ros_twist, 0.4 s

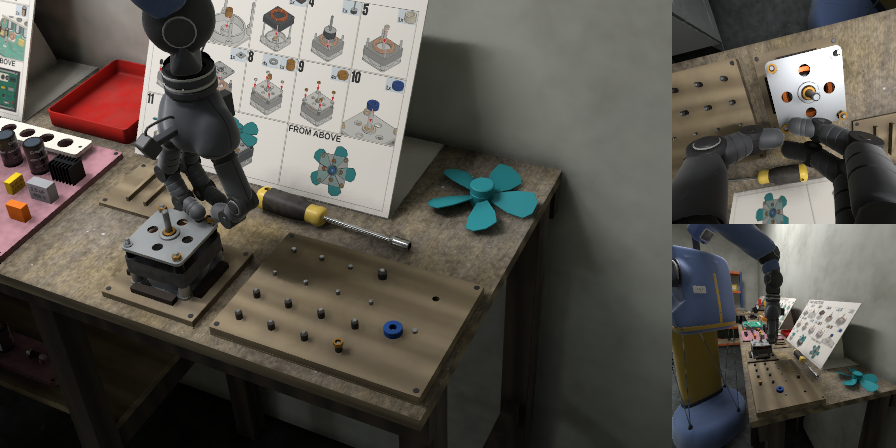R 667 22 66, -1 0 -100, -66 75 0, 0, tips 0 -12 158, 15 14 161, -15 8 158. Camera 787 -917 766, 2 79 -62, 99 -9 -7

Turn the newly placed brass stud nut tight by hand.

twist: {linear: {x: 0.001, y: -0.011, z: 0.000}, angular: {x: 0.00, y: -0.02, z: -1.87}}
gripper: {position: 0.000}
thumb: {thumb_x: 0.000, thumb_y: 0.001, thumb_z: 0.003}
index: {index_x: 0.000, index_y: -0.004, index_z: 0.001}
middle: {middle_x: 0.000, middle_y: 0.000, middle_z: 0.000}
